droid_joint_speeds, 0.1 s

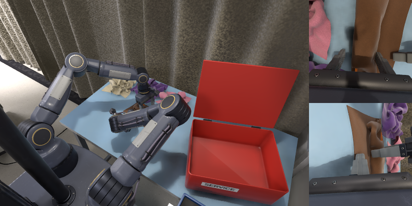R joints 1 65 39 122 -135 71 44, 471 13 18, 74 11 -67, 68 -12 73, 0. L joints 1 66 37 69 -47 66 -57, 564 0 25, -3 -17 -99, -98 18 0, 72. Torso joints 515. Base. Camera -66 -451 868, 59 38 -72, 54 -84 0

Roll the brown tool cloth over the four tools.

[0.00, 0.00, 0.00, 0.00, 0.00, 0.00, 0.00, 1.00, 0.00, 0.02, -0.01, -0.01, -0.01, -0.02, -0.01, 0.34, 0.000, 0.000, 0.000, 0.00]
